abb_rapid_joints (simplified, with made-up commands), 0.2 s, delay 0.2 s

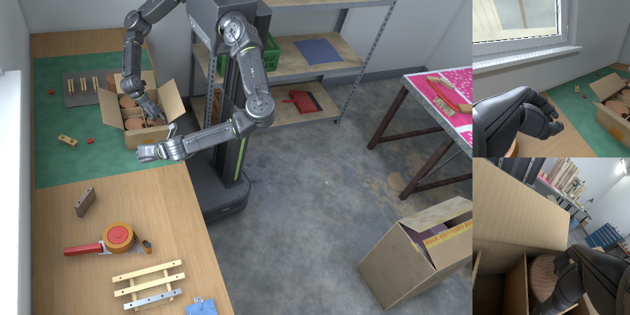R joints 45 22 -89 81 89 -57 -80, 332 9 118, -2 0 -100, -63 78 1, 62, tips 10 -8 103, 17 35 53, 1 98 105, -9 32 50, -18 32 45. L joints 33 73 -54 90 125 -43 -23, 474 322 302, -19 -54 -82, -94 34 0, 7, tips 17 -29 105, 18 -49 105, 3 -49 105, -11 -50 102, -23 -57 92. Torso joints 924. Base. Camera 730 1180 1336, -39 -52 -76, -87 48 12
T_ROB_R: MoveAbsJ [44.9,21.5,-89.4,81.1,89.0,-57.4,-80.2], v10, fine, tool0;
T_ROB_R: g_MoveTo 62.4;
T_ROB_R: Set_thumb [9.9,-8.4,103.1];
T_ROB_R: Set_index [16.9,35.2,53.3];
T_ROB_R: Set_middle [1.3,97.8,105.3];
T_ROB_R: Set_ring [-8.6,31.5,49.6];
T_ROB_R: Set_little [-17.7,31.9,45.3];
T_ROB_L: MoveAbsJ [33.2,73.2,-53.7,89.7,125.2,-42.7,-23.3], v10, fine, tool0;
T_ROB_L: g_MoveTo 7.5;
T_ROB_L: Set_thumb [17.2,-28.9,104.9];
T_ROB_L: Set_index [17.9,-49.1,105.4];
T_ROB_L: Set_middle [3.3,-48.8,105.5];
T_ROB_L: Set_ring [-10.9,-50.2,101.9];
T_ROB_L: Set_little [-23.3,-57.0,91.7];
Set_torso [924.3];
Set_base [0.0,0.0,0.0];

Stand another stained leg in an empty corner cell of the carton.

T_ROB_R: MoveAbsJ [44.7,21.4,-89.4,80.7,89.1,-57.4,-80.5], v10, fine, tool0;
T_ROB_R: g_MoveTo 55.5;
T_ROB_R: Set_thumb [10.8,-0.3,104.5];
T_ROB_R: Set_index [16.9,34.6,53.8];
T_ROB_R: Set_middle [2.3,97.9,104.1];
T_ROB_R: Set_ring [-8.3,31.0,49.6];
T_ROB_R: Set_little [-17.0,31.3,45.7];
T_ROB_L: MoveAbsJ [33.3,73.2,-53.7,89.7,125.2,-42.7,-23.3], v10, fine, tool0;
T_ROB_L: g_MoveTo 8.1;
T_ROB_L: Set_thumb [17.2,-28.8,104.9];
T_ROB_L: Set_middle [3.2,-49.1,105.4];
T_ROB_L: Set_ring [-10.9,-50.0,101.8];
T_ROB_L: Set_little [-23.3,-56.9,91.7];
Set_base [-0.2,0.1,0.0];
